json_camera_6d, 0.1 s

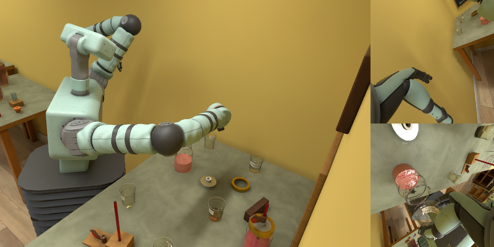R -21 42 1084, -52 -7 85, -58 76 -29, 44, tips 13 11 104, 18 66 105, 3 68 105. L -399 -288 1430, -5 86 51, -98 6 -19, 81, tips 13 10 103, 18 -89 104, 3 -89 105. Camera 759, 5 -86 -51
{"right": {"position": [-0.021, 0.042, 1.084], "rotation": [0.626, 0.645, 0.439, -0.578, 0.761, -0.294], "gripper": 0.044, "thumb": [0.013, 0.011, 0.104], "index": [0.018, 0.066, 0.105], "middle": [0.003, 0.068, 0.105]}, "left": {"position": [-0.399, -0.288, 1.430], "rotation": [0.189, 0.507, -0.841, -0.981, 0.056, -0.187], "gripper": 0.081, "thumb": [0.013, 0.010, 0.103], "index": [0.018, -0.089, 0.104], "middle": [0.003, -0.089, 0.105]}}

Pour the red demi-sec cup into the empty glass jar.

{"right": {"position": [-0.021, 0.042, 1.084], "rotation": [0.626, 0.645, 0.438, -0.578, 0.761, -0.294], "gripper": 0.029, "thumb": [0.014, 0.018, 0.104], "index": [0.018, 0.061, 0.105], "middle": [0.004, 0.065, 0.104]}, "left": {"position": [-0.399, -0.288, 1.430], "rotation": [0.188, 0.507, -0.841, -0.981, 0.055, -0.186], "gripper": 0.081, "thumb": [0.013, 0.010, 0.103], "index": [0.018, -0.089, 0.104], "middle": [0.003, -0.089, 0.105]}}
